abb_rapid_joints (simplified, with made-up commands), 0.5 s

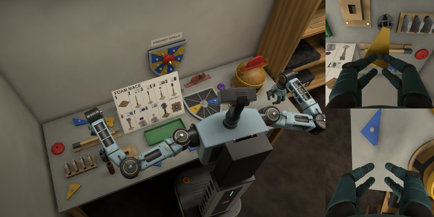R joints 113 119 -105 129 85 -101 -5, 273 -461 135, 0 0 -100, 96 27 0, 22, tips 19 -19 131, 19 19 131, -19 18 131, -19 -19 131. L joints 98 111 -81 95 -90 94 81, 317 619 214, 21 3 -98, -13 99 0, 12, tips 19 14 131, 19 -14 131, -19 -13 131, -19 12 131. Torso joints 620. Base. Camera -486 485 1515, 54 -15 -83, -28 -96 0
T_ROB_R: MoveAbsJ [113.5,118.8,-105.2,128.6,84.7,-101.3,-4.8], v10, fine, tool0;
T_ROB_R: g_MoveTo 22.2;
T_ROB_R: Set_thumb [18.6,-19.0,130.8];
T_ROB_R: Set_index [18.6,19.4,130.9];
T_ROB_R: Set_middle [-18.6,18.5,130.9];
T_ROB_R: Set_ring [-18.6,-19.1,131.1];
T_ROB_L: MoveAbsJ [97.7,110.9,-80.6,94.9,-89.7,94.4,81.3], v10, fine, tool0;
T_ROB_L: g_MoveTo 12.2;
T_ROB_L: Set_thumb [18.6,14.1,131.0];
T_ROB_L: Set_index [18.6,-14.2,130.5];
T_ROB_L: Set_middle [-18.6,-12.5,130.5];
T_ROB_L: Set_ring [-18.6,12.5,130.5];
Set_torso [620.0];
Set_base [0.0,0.0,0.0];

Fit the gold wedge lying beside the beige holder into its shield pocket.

T_ROB_R: MoveAbsJ [113.5,118.8,-105.0,128.6,84.9,-101.5,-4.8], v10, fine, tool0;
T_ROB_R: g_MoveTo 22.4;
T_ROB_R: Set_index [18.6,19.6,130.9];
T_ROB_R: Set_middle [-18.6,18.6,131.0];
T_ROB_R: Set_ring [-18.6,-18.5,131.4];
T_ROB_L: MoveAbsJ [96.5,102.7,-80.3,117.2,-84.6,92.1,94.1], v400, fine, tool0;
T_ROB_L: g_MoveTo 8.7;
T_ROB_L: Set_thumb [18.6,12.5,130.1];
T_ROB_L: Set_index [18.6,-12.0,129.9];
T_ROB_L: Set_middle [-18.6,-12.9,129.7];
T_ROB_L: Set_ring [-18.6,12.8,129.7];
Set_torso [618.9];
Set_base [0.0,0.1,0.0];
